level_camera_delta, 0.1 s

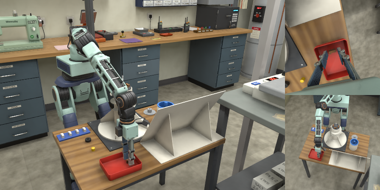R -54 706 904, 3 100 -5, 49 -6 -87, 40. Base. Camera 737, 1 40 92, 100 -1 0

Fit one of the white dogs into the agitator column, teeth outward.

R500493500 B500500500
